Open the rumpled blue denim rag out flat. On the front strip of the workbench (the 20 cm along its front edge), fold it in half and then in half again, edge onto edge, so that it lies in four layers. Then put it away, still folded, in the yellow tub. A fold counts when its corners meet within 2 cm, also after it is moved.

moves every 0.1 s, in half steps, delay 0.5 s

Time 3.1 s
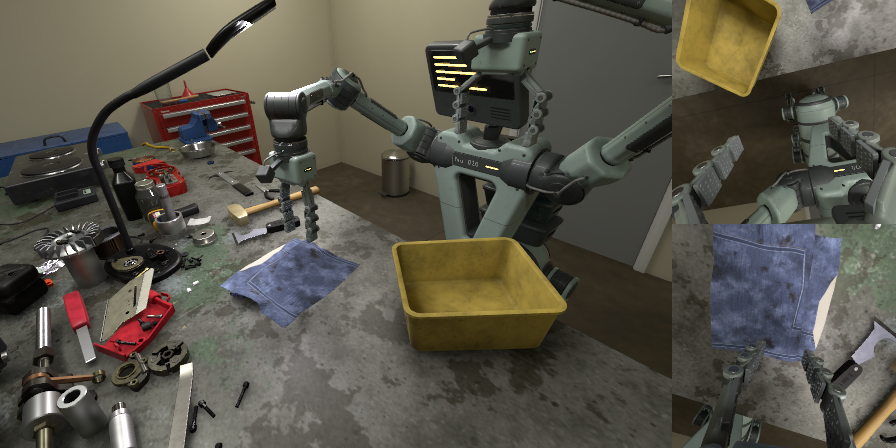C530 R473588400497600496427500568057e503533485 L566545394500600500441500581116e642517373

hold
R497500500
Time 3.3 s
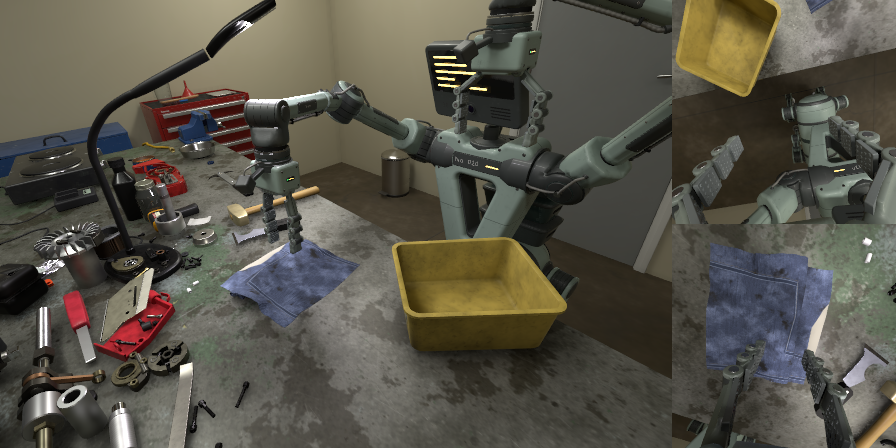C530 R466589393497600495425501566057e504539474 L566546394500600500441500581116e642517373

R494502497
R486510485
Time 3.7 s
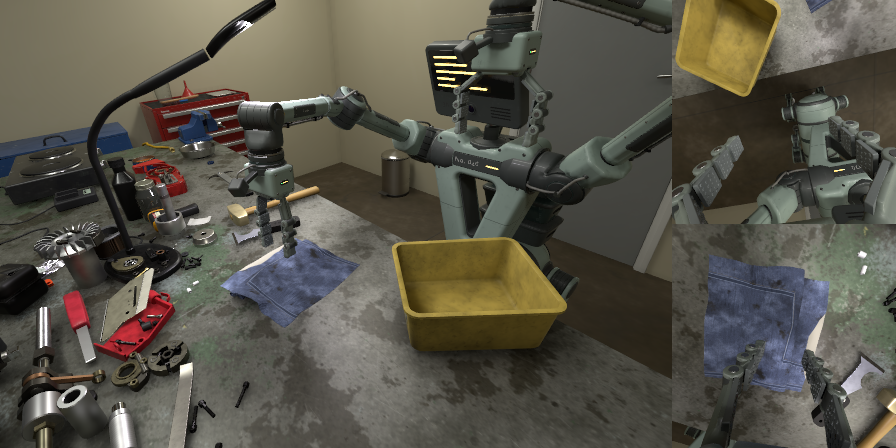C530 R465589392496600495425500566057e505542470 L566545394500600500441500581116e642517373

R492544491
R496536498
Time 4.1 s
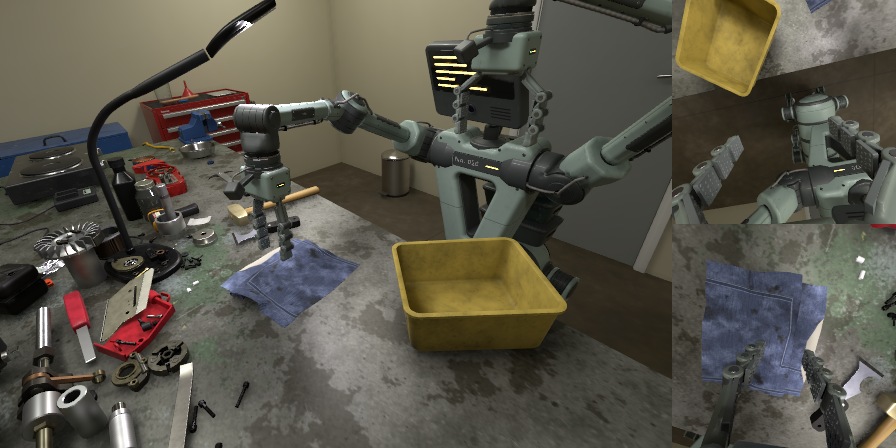C530 R463590390496600494425501566057e505544468 L566545394500600500441500581116e642517373

R501526499
hold
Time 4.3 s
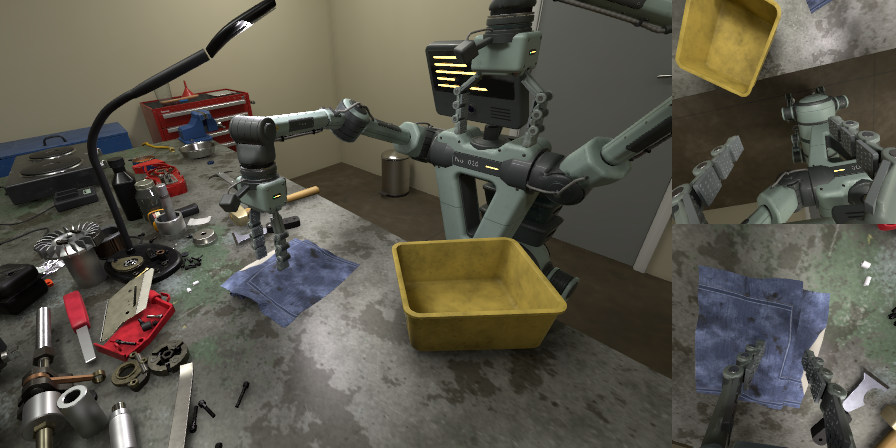C530 R461595388496600495425500566057e506548464 L566546394500600500441500581116e641517373

R500526497501500499500
hold
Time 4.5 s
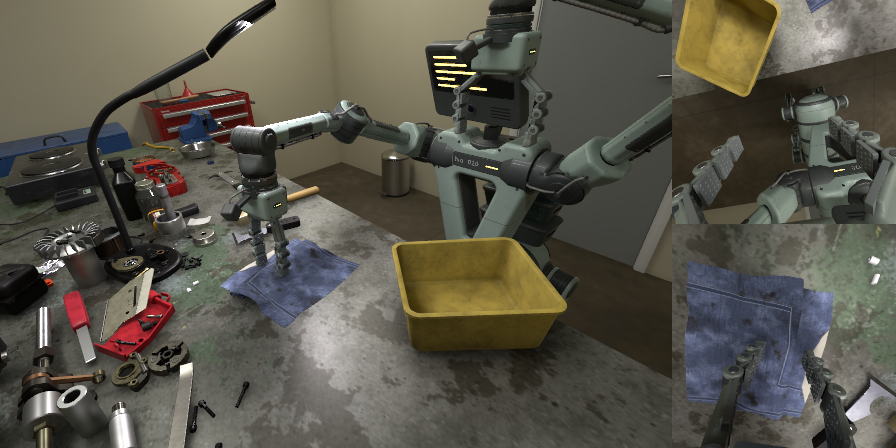C530 R461598388496600495425500566057e505550464 L566545394500600500441500581116e642517373

hold
R499518499
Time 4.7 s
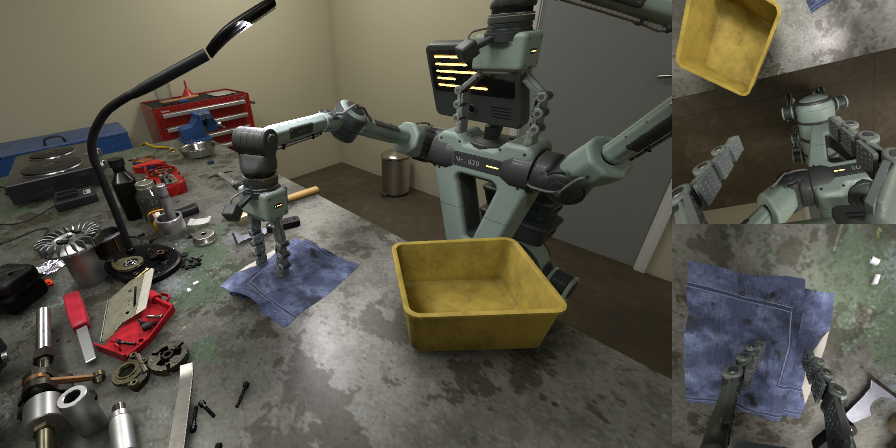C530 R461598388495600494425500566058e504549465 L566545394500600500441500581116e642517373

R499510499
R499508499
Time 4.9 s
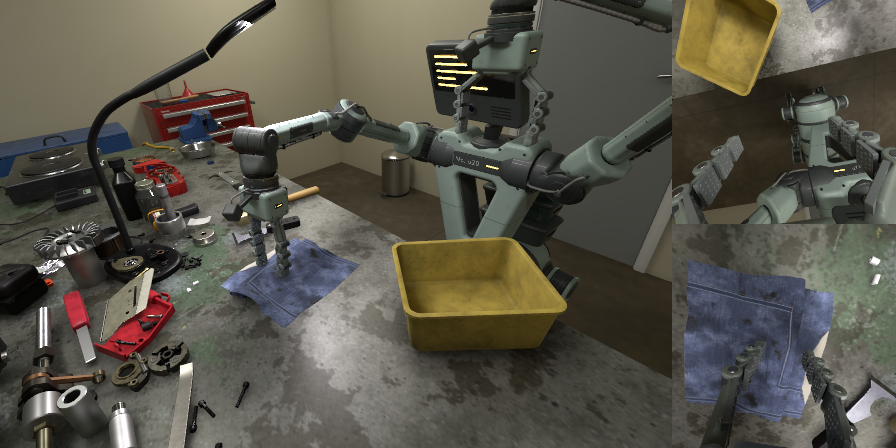C530 R461598388495600494425500566058e504549465 L566545394500600500441500581116e642517373

R500508500500500500497
R500508500500500500496
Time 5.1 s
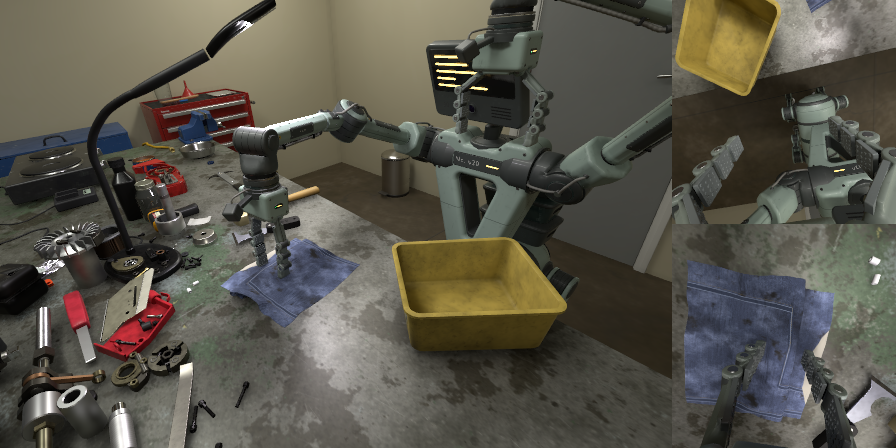C530 R461598388495600494425500566058e504549465 L566545394500600500441500581116e642517373

R499508499500500500509
hold
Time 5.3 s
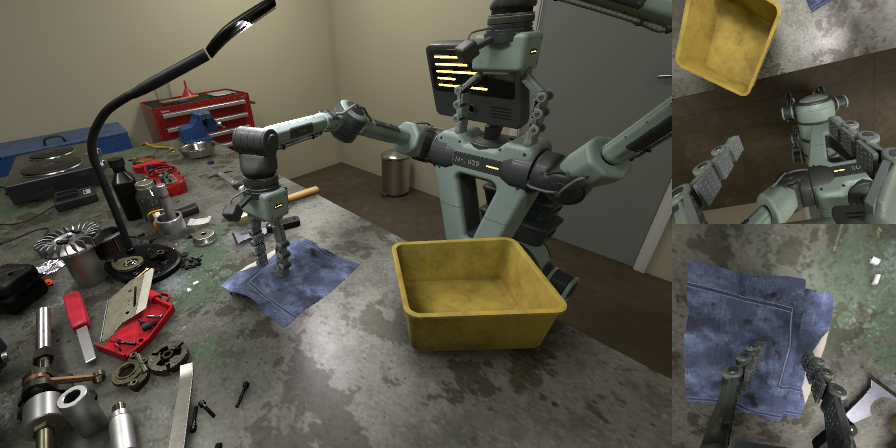C530 R461598388495600494425500566057e504550465 L566545394500600500441500581116e642517373

hold
R512508510501502499507
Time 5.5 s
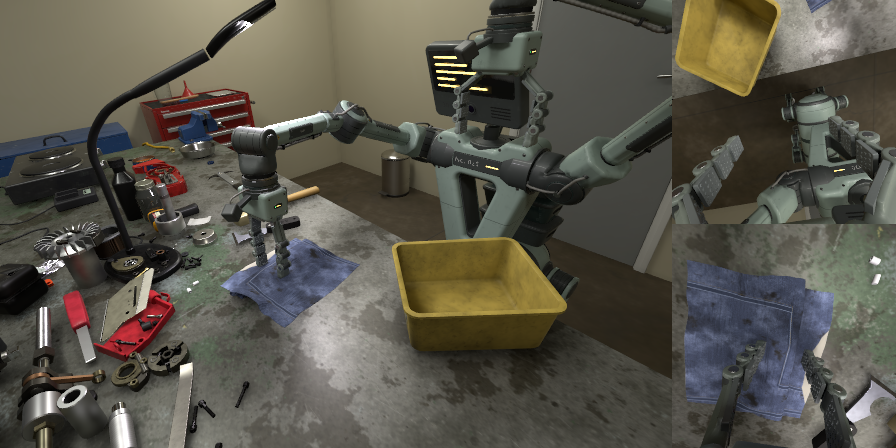C530 R461598388495600495425500566057e504550465 L566545394500600500441500581116e642518373

R528508526503506497512
R540508539503510497500
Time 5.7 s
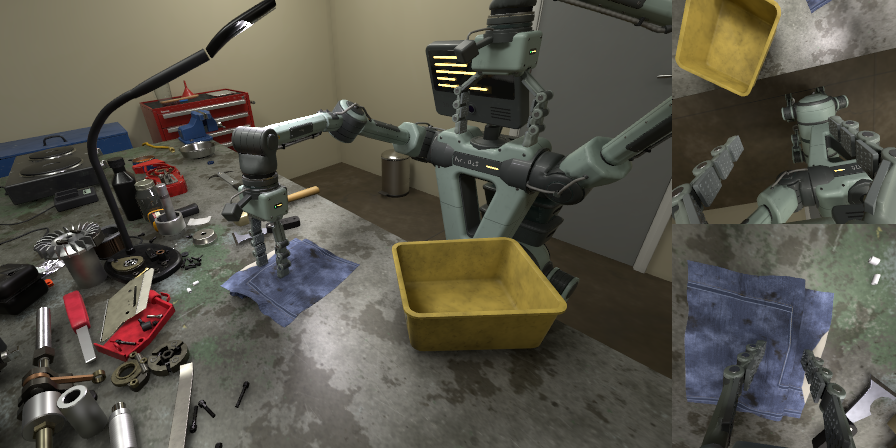C530 R461598388495600494425500566053e504549465 L566545394500600500441500581116e642517373

R550506547502512496504
R558506555503514494500
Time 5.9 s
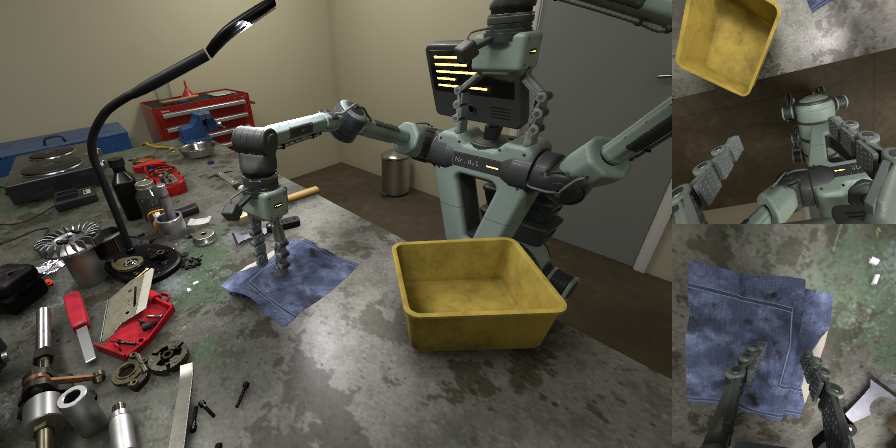C530 R461598388495600494425500566053e504549465 L566545394500600500441500581116e641517373

R561506558504516496504
R559506557504516496500e497466561
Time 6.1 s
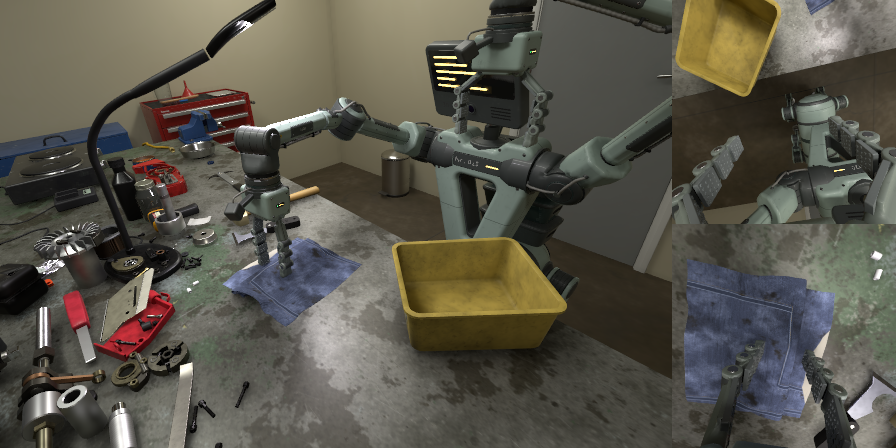C530 R463598389495600495426500567063e504548467 L566545394500600500441500581116e642517373

R554506551503514494504e500470552
R544508544503510494500e500480541
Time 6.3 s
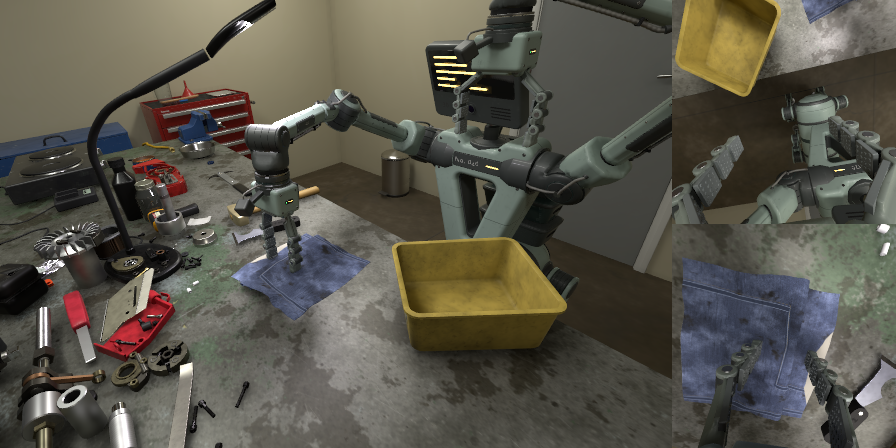C530 R467599394496600496429500570067e501544473 L566545394500600500441500581116e642517373

R534508533504508496508
R521512519
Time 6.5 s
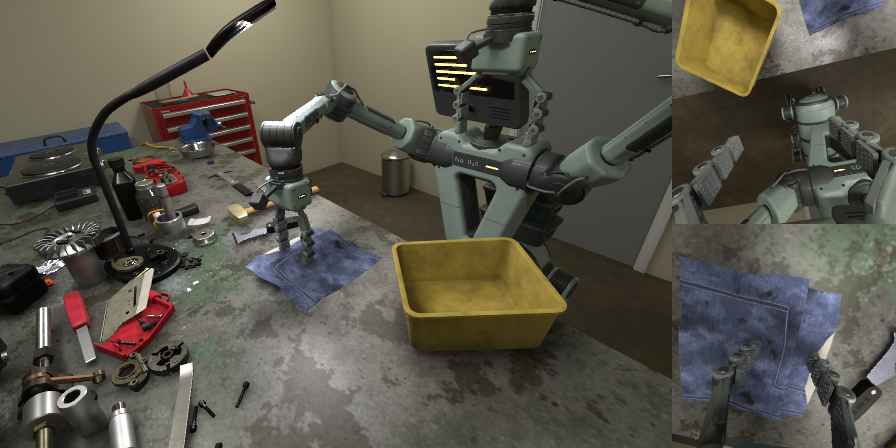C530 R473599400497600497433500574072e499540482 L566545394500600500441500581116e642517373

R508512506500502497511
R501512501
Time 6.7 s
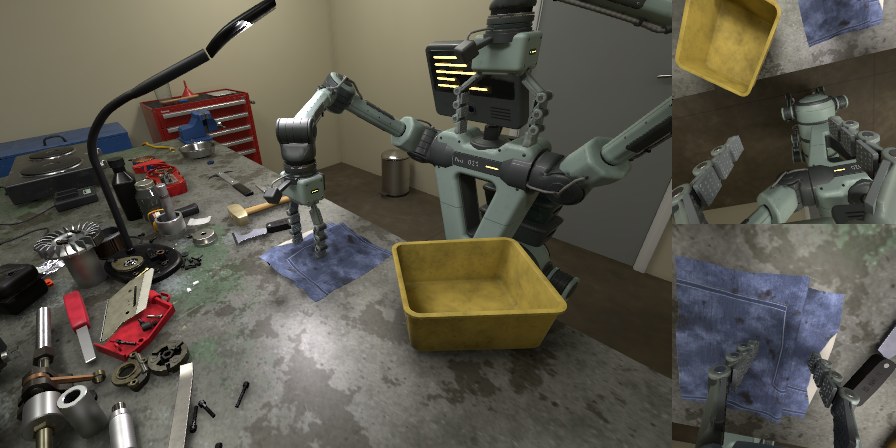C530 R480599406498600498437500578076e499536489 L566545394500600500441500581116e641518373

R500512500501500499511
R500512500
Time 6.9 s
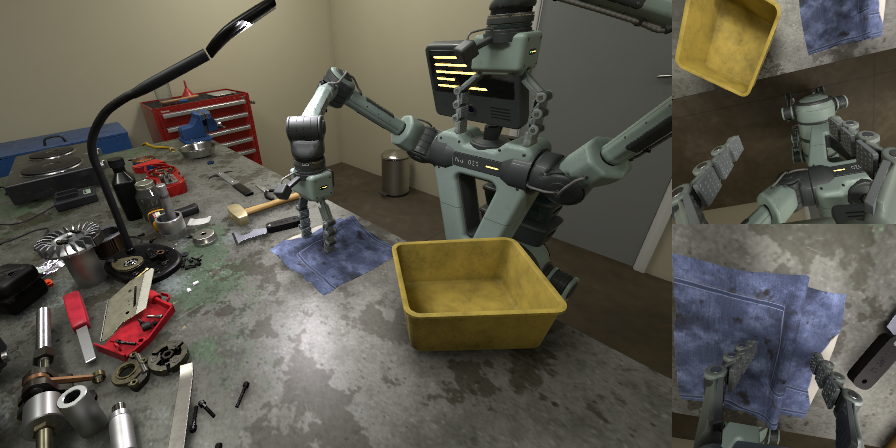C530 R484599410499600499440500580081e499533494 L566545394500600500441500581116e641518373

R500510500501500499511
R499512501
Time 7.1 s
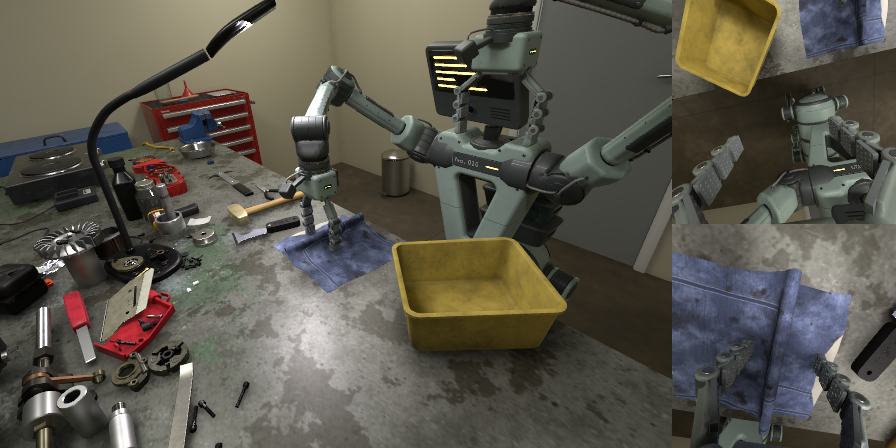C530 R486600411499600499441500581090e499532496 L566545394500600500441500581116e641518373

R500510500
R500510500
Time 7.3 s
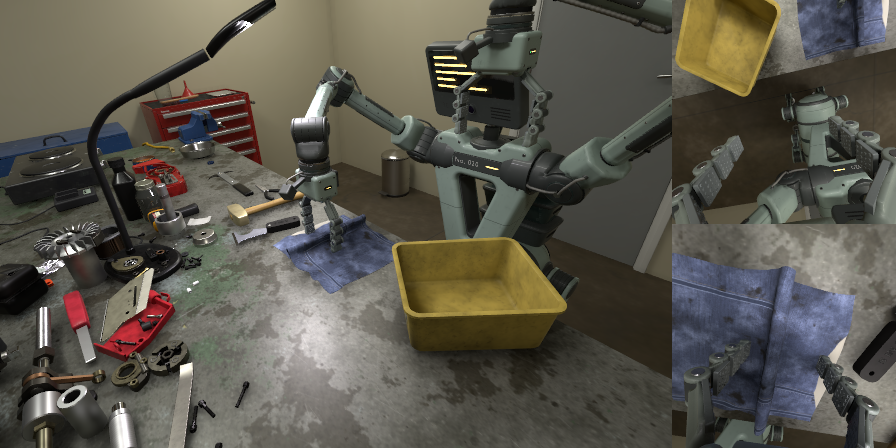C530 R486601412500600499441500581098e499532496 L566545394500600500441500581116e641518373

hold
R500486500500500500500
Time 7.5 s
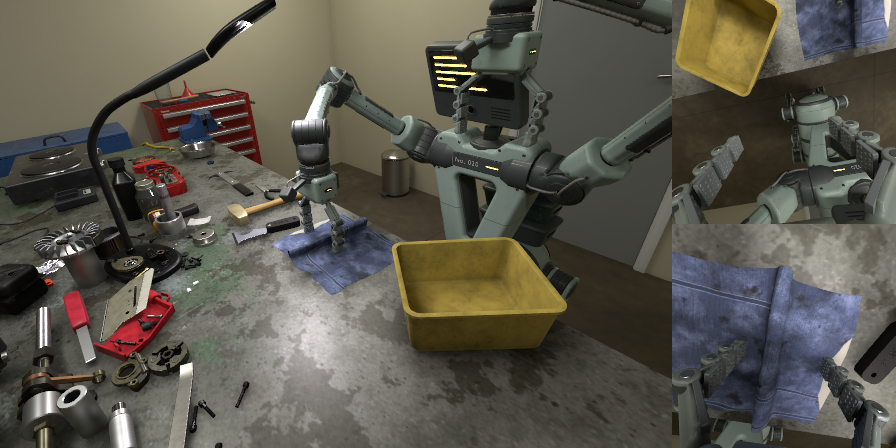C530 R486602412500600500441500581107e499533496 L566545394500600500441500581116e641518373

R501458499500500500490
R509436486500500500490
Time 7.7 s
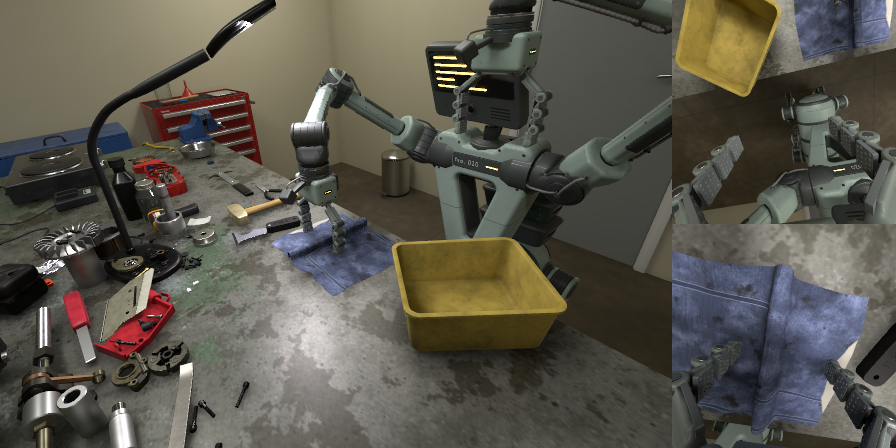C530 R486603412500600500441500581114e499533495 L566545394500600500441500581116e641518373

R518434478500500500460e523478478
R512454483500500500460e520480484
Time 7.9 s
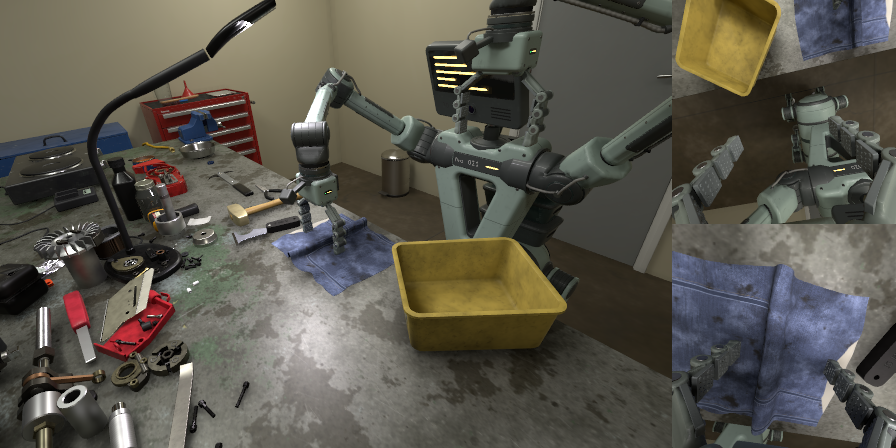C530 R486603412500600500441500581115e498533495 L566545394500600500441500581116e641518373

R503472494500500500460
R500490500500500500460
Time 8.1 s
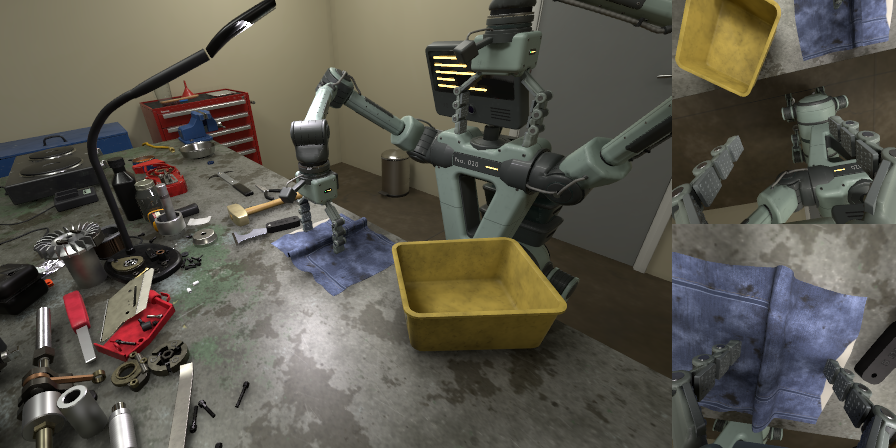C530 R486601412500600500441500581113e499533495 L566546394500600500441500581116e641518373

R500498500500500500460
R500500500500500500467
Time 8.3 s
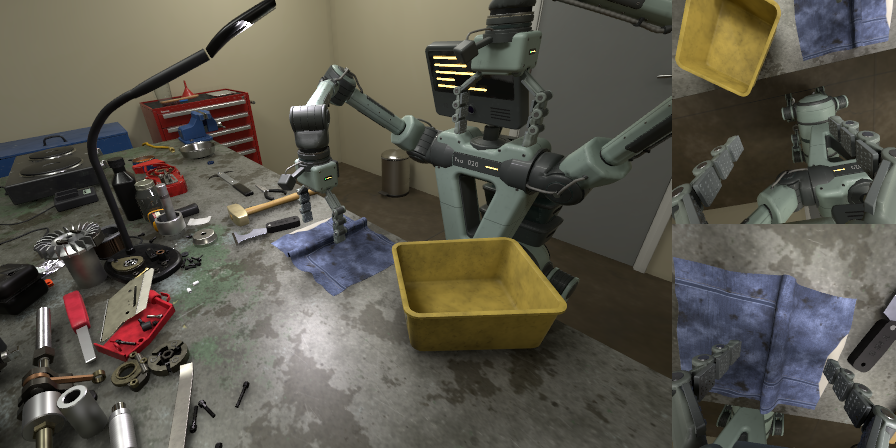C530 R487593410500600500441500581113e500532494 L566545394500600500441500581116e641518373

hold
hold
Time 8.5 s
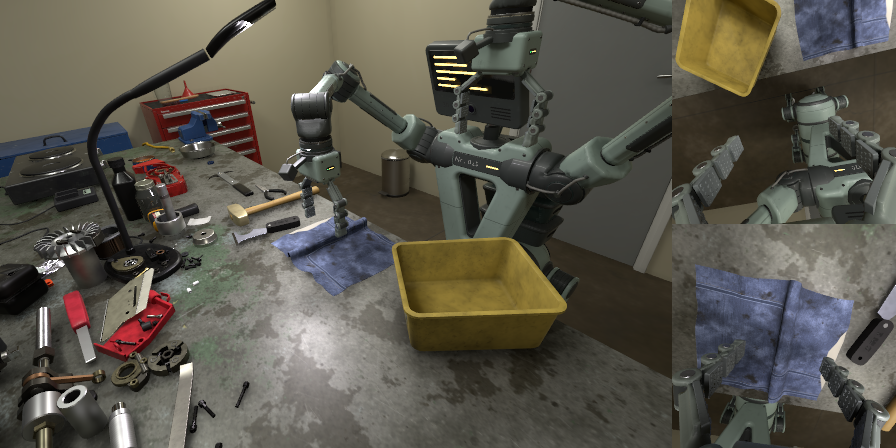C530 R488589408500600500441500581099e503529492 L566545394500600500441500581116e641517373

hold
hold
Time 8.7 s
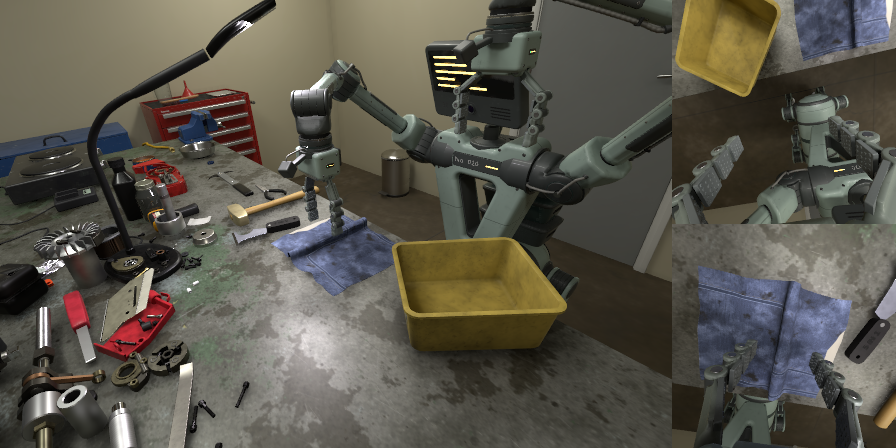C530 R488588408500600500441500581073e503529492 L566545394500600500441500581116e641517373

R503524500
R506546500
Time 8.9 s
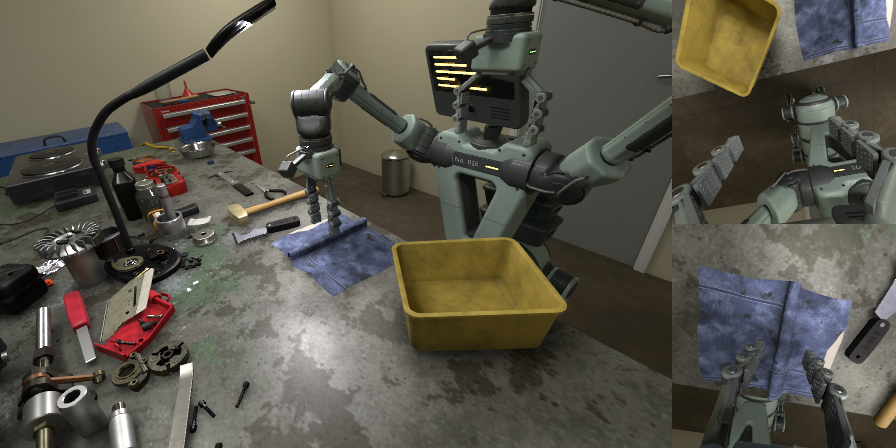C530 R488588408500600500441500581052e503529492 L566545394500600500441500581116e642517373

R503552500
R501544499500500500510
R501526499
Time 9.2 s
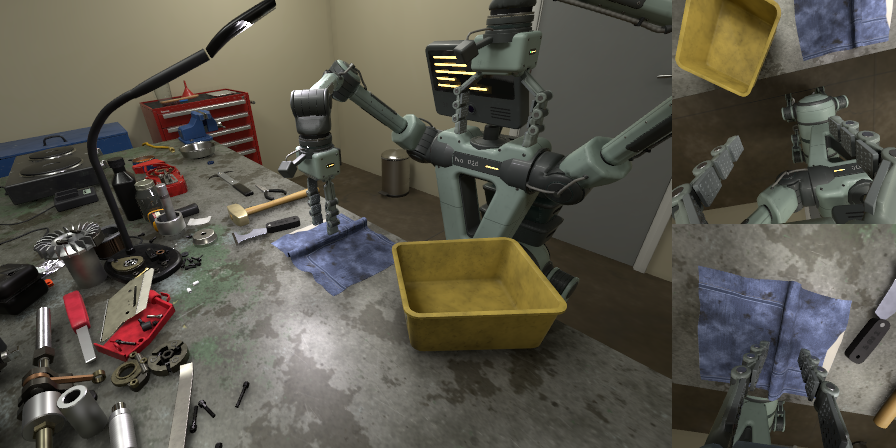C530 R488588408500600500441500581046e503529492 L566545394500600500441500581116e642517373

R500508500
hold
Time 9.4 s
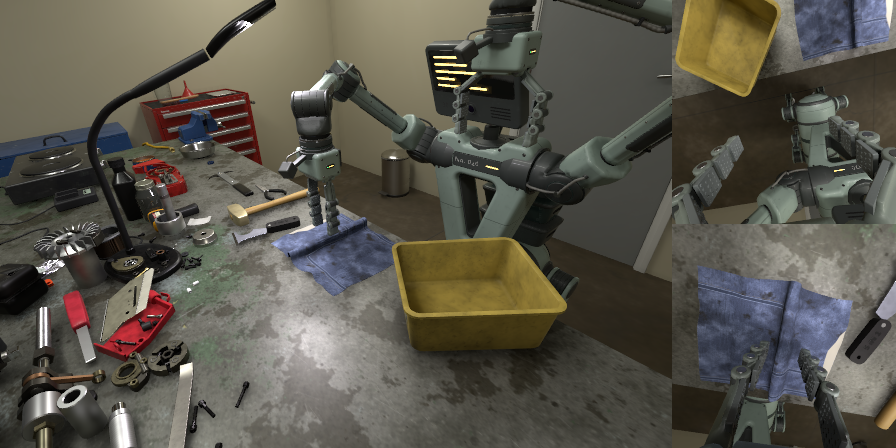C530 R489590408500600500441500581046e503529492 L566545394500600500441500581116e642517373

hold
hold
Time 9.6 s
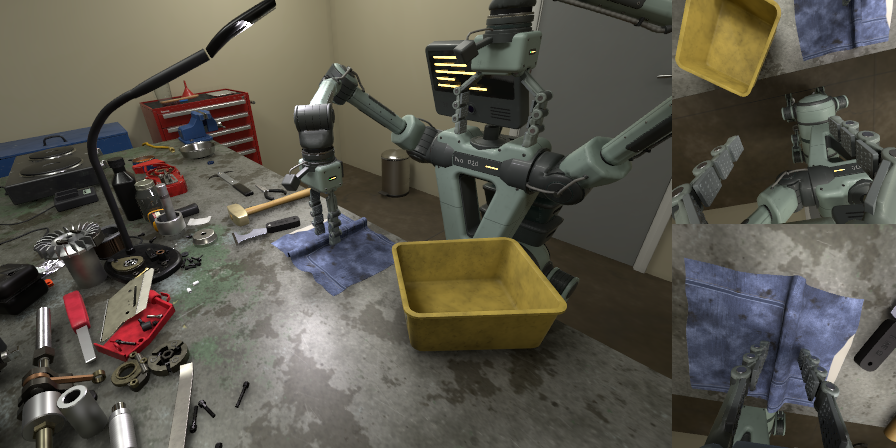C530 R489596408500600500441500581046e501531493 L566546394500600500441500581116e642517373

R500504500500500500510
R500506500
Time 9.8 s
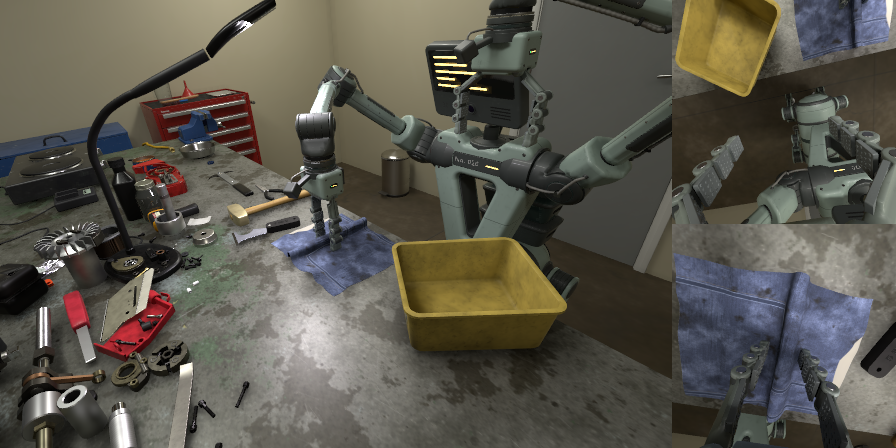C530 R489598408500600500441500581046e500532492 L566545394500600500441500581116e642517373

R499508501500500500515
R499510501
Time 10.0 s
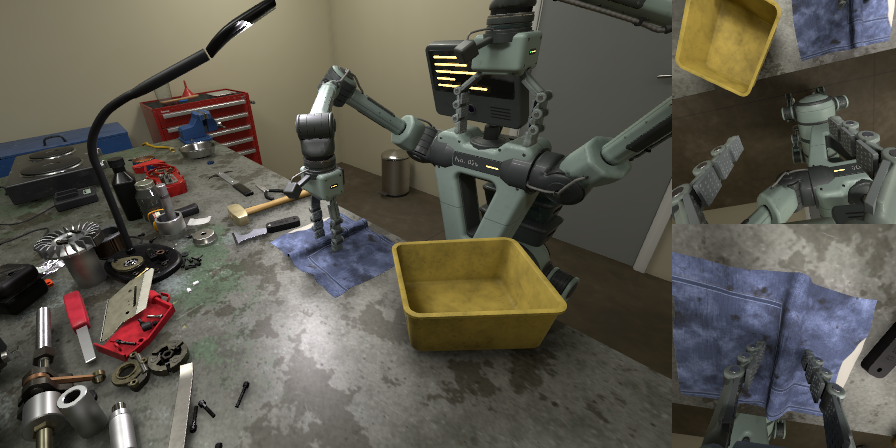C530 R489598408500600500441500581056e500532492 L566545394500600500441500581116e642517373

R500510500500500500515
R500512500
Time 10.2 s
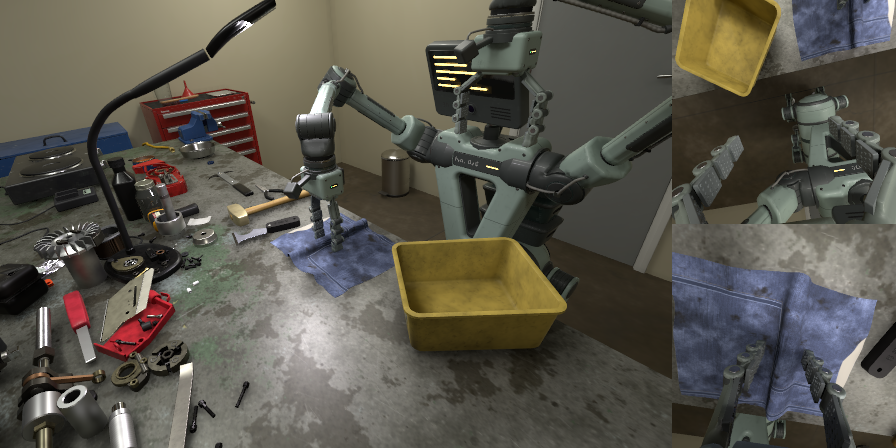C530 R489598408500600500441500581056e500532492 L566545394500600500441500581116e642517373

R500512500
R499512501
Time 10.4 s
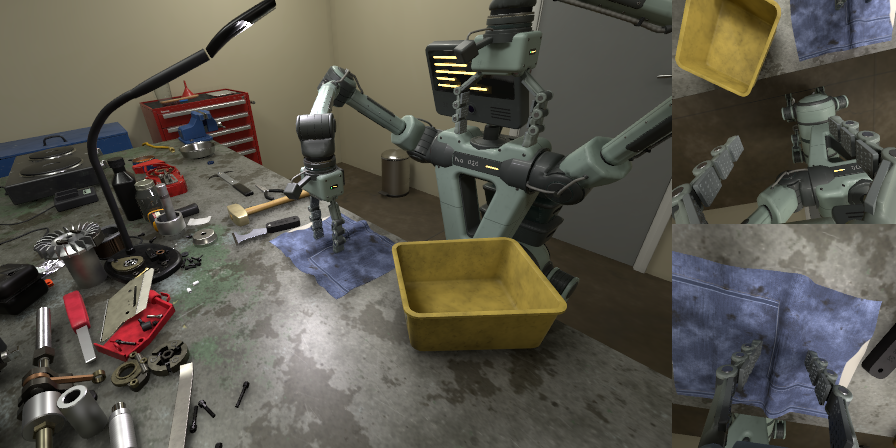C530 R489599408500600500441500581066e500532492 L566545394500600500441500581116e642517373

R497510500501500499503
R499488499e509492497
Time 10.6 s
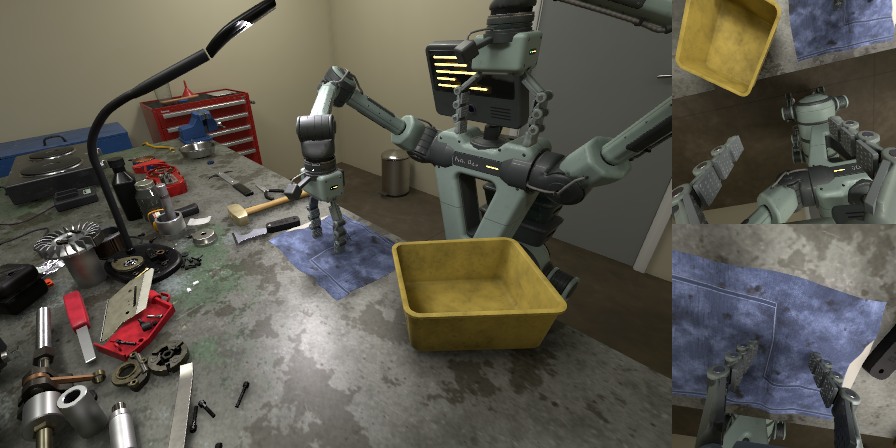C530 R489599408500600500441500581076e500532493 L566545394500600500441500581116e642517373

R502458496500500500490e517482498
R513434485500500500490e523480486
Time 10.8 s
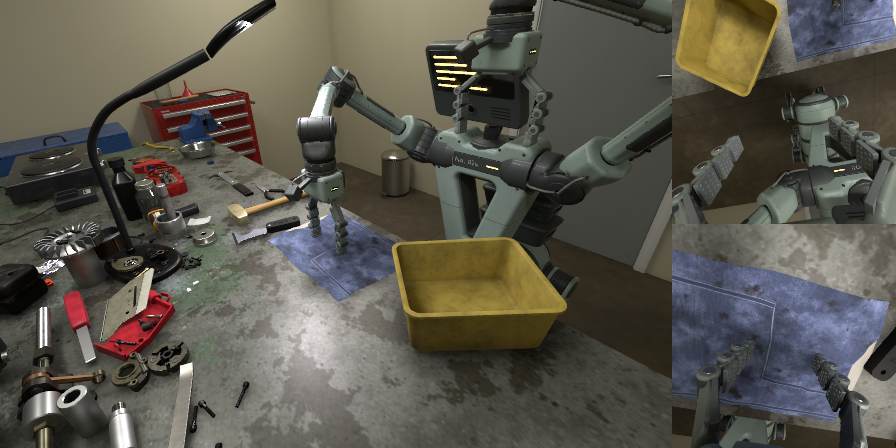C530 R489600408500600500441500581087e500532493 L566545394500600500441500581116e642517373

R529430467500500500460e529482467
R545444443500500500460e537486446
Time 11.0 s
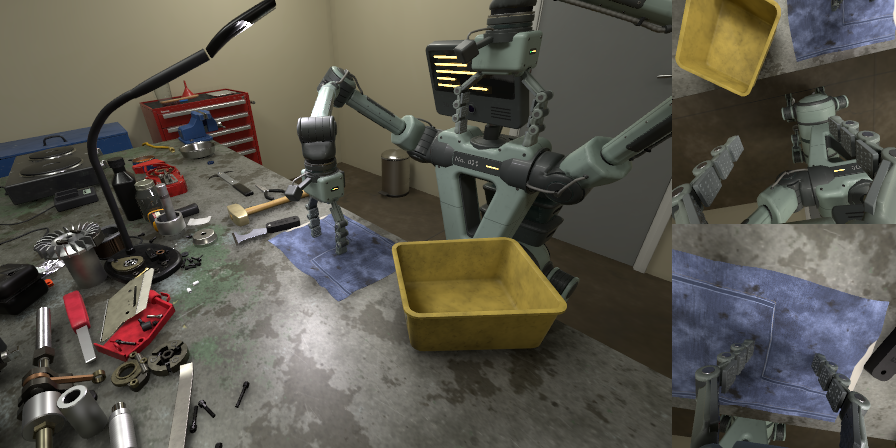C530 R489600408499600499441500581087e500532493 L566545394500600500441500581116e642517373

R560462427500500500460e542494428
R566478418500500500460e546504418
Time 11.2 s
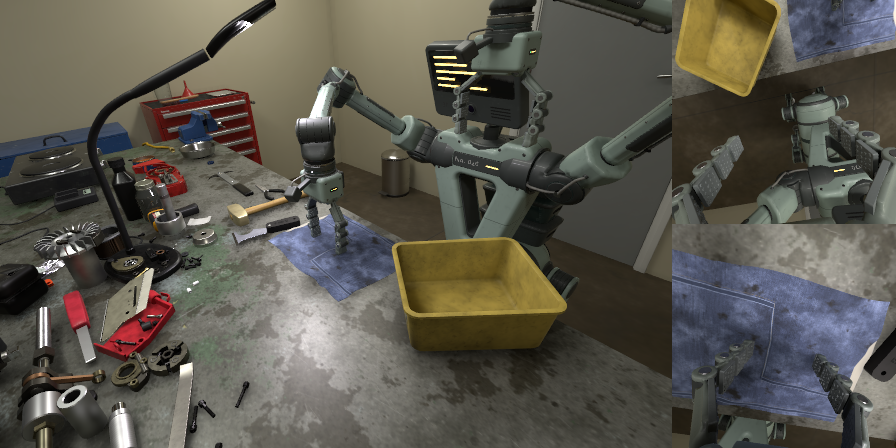C530 R489599408500600500441500581090e500532492 L566546394500600500441500581116e642517373

R567492417500500500460e549510418
R561506422499500501468
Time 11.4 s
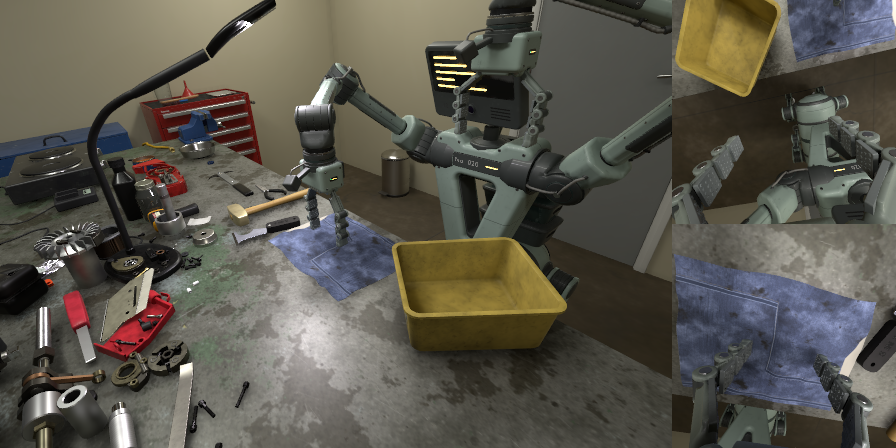C530 R490592407500600500441500581090e503530491 L566545394500600500441500581116e641518373

R553514433
R531512463
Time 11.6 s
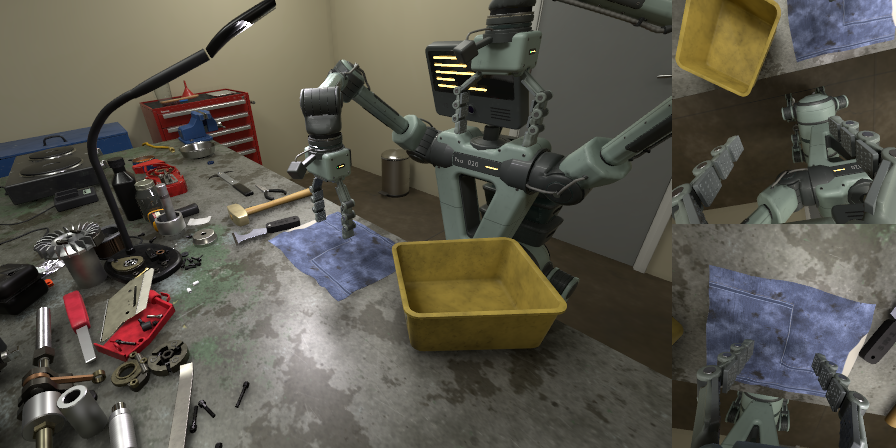C530 R495586401500600500441500581081e507528485 L566545394500600500441500581116e641518373

hold
R499500501
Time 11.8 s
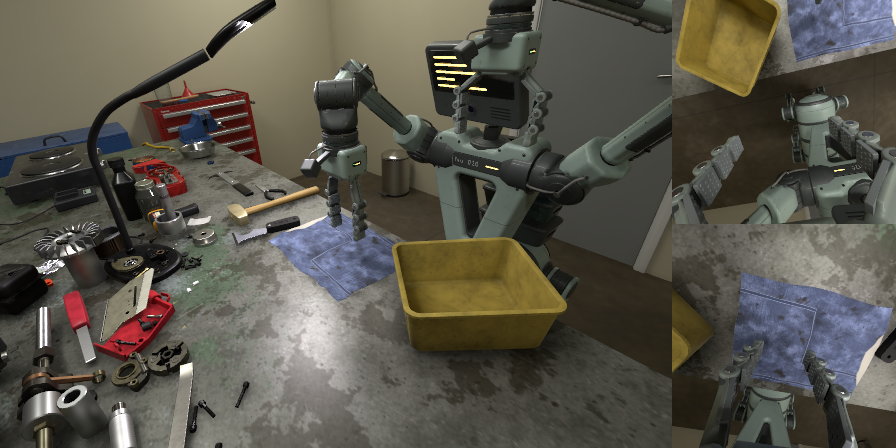C530 R502583392500600500441500581055e512529476 L566545394500600500441500581116e641517373

hold
R500504500
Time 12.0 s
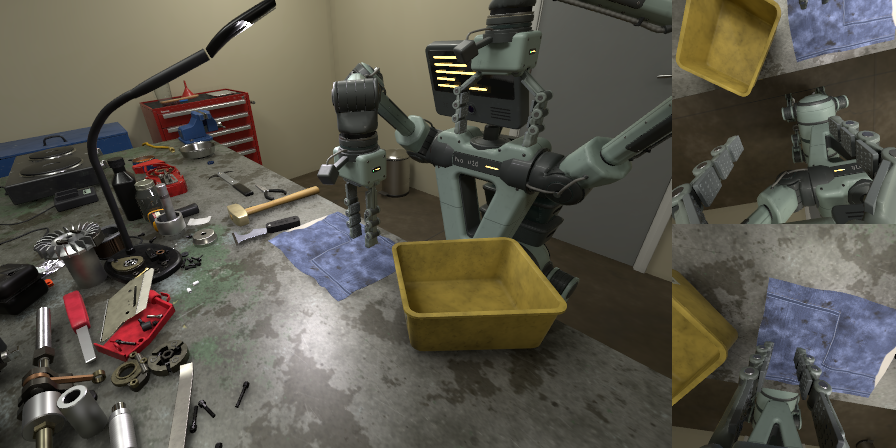C530 R509583383500600500441500581026e517530468 L566545394500600500441500581116e641517373

R497520500
R497540500
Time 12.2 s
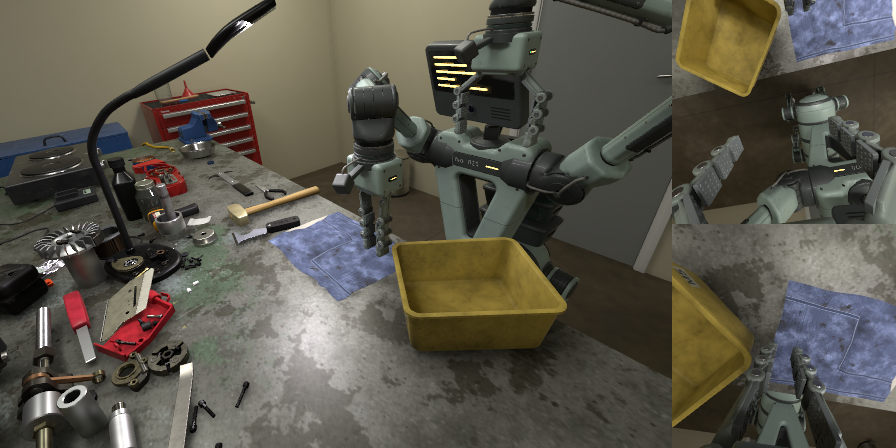C530 R513585378500600500441499581023e520532463 L566546394500600500441500581116e641517373

R499550499500502500500
R499550499
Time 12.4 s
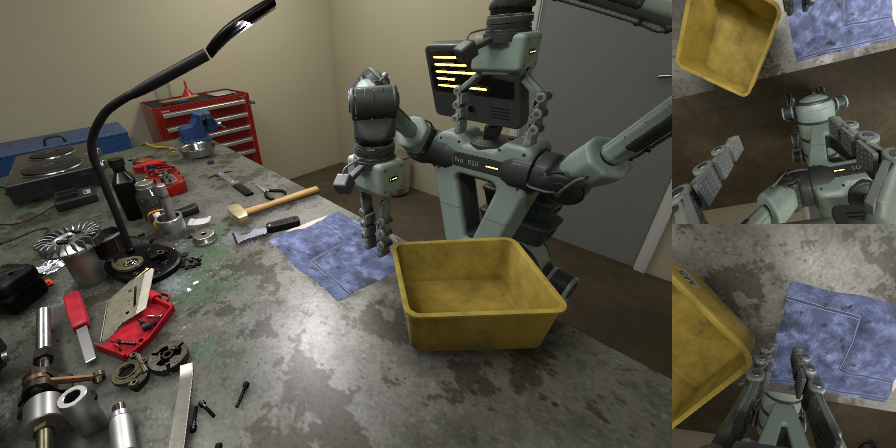C530 R513585378500600500441500581023e520532463 L566545394500600500441500581116e642517373

R500540500e494506500
R500530500500500500489
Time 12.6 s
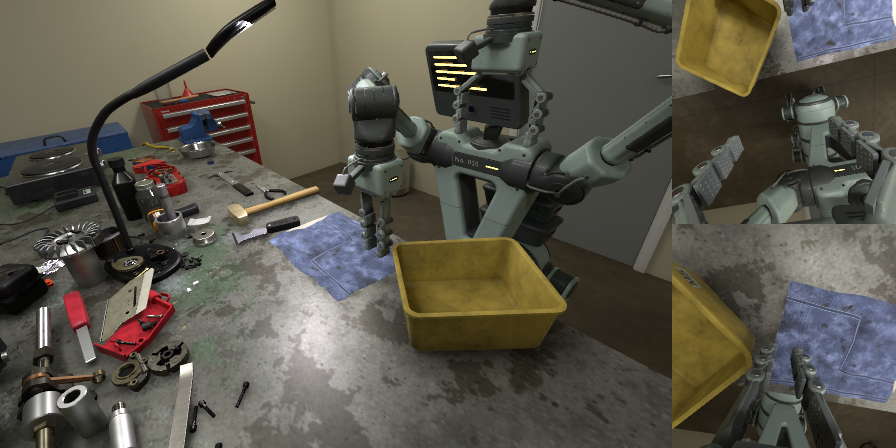C530 R513585378500600500441500581023e519532463 L566546394500600500441500581116e642517373

R500516500
R499508501
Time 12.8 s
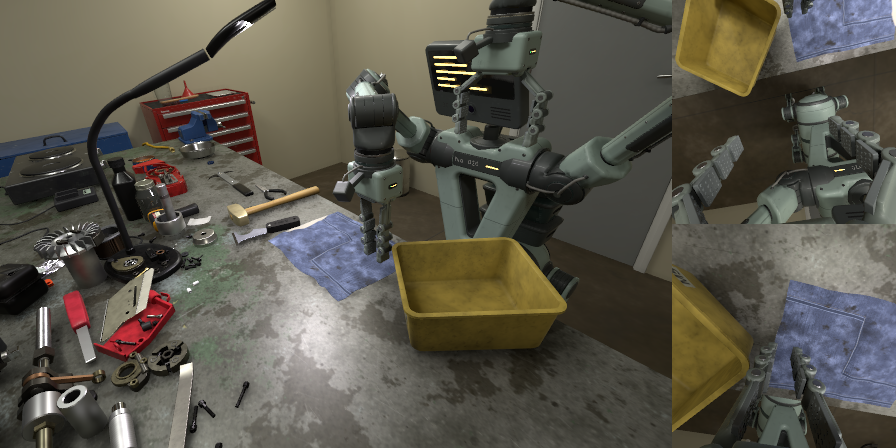C530 R513589378500600500441500581023e518533463 L566545394500600500441500581116e642517373

hold
R500508500
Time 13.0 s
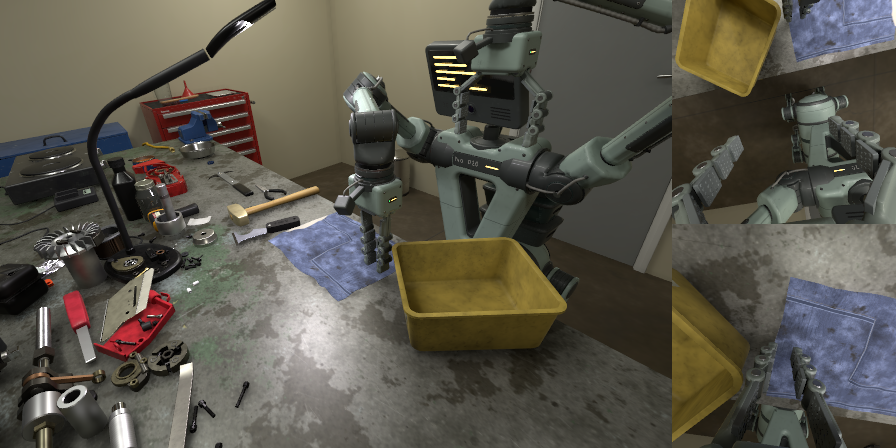C530 R513595378500600500442500582023e516535463 L566545394500600500441500581116e642517373

R501508499501500499494
R500508500501500499494
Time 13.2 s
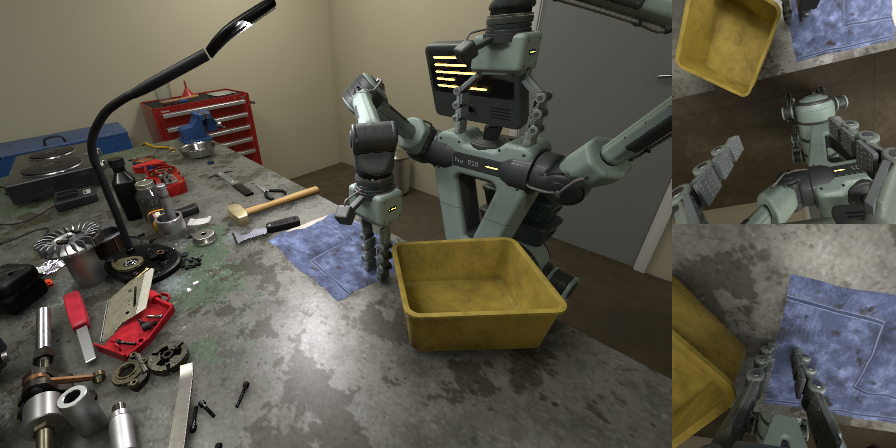C530 R513598378500600500442500582023e516535463 L566546394500600500441500581116e642518373

R500506500
hold
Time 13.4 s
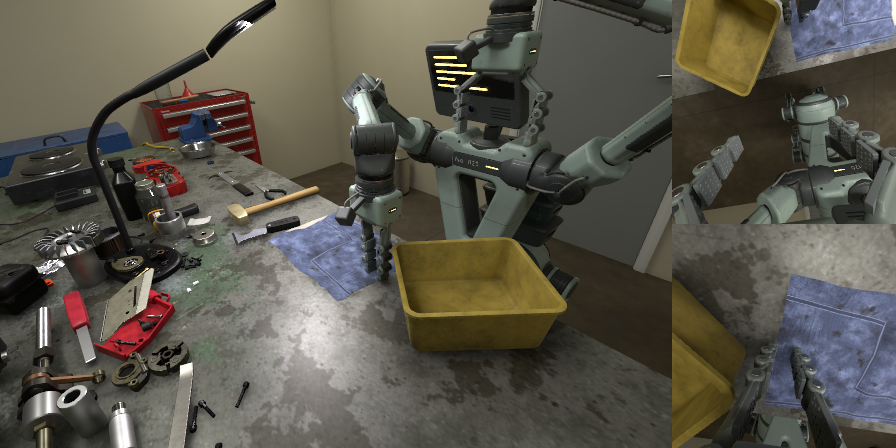C530 R513598378499600500442500582020e516535464 L566545394500600500441500581116e642517373

hold
R501506499500500500490
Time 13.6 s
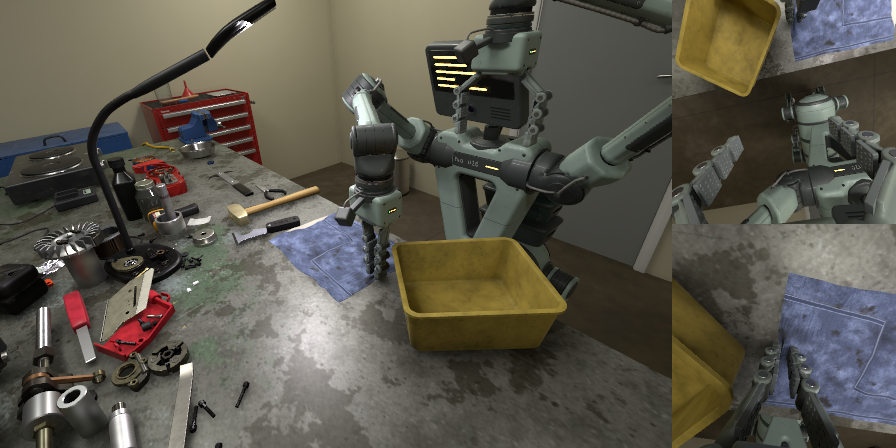C530 R513598378499600500442500582012e516535464 L566545394500600500441500581116e642517373

hold
hold
